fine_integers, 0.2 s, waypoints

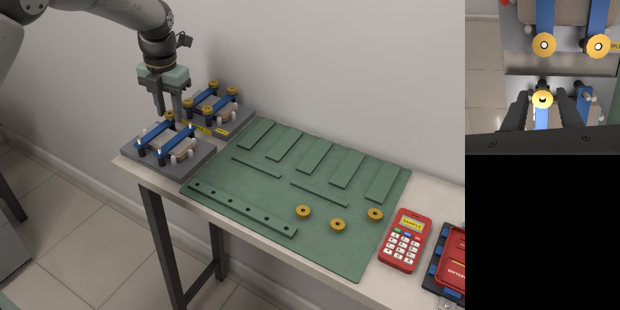R 616 81 923, 0 0 -100, 12 -99 0, 36. Base. Camera 98 -479 1439, 60 45 -66, 57 -82 -4
61601,8084,92318,31342,1900,-38,3647,0,0,0

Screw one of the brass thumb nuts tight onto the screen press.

61574,8041,92312,29821,9814,-8,3647,-17,-4,-1
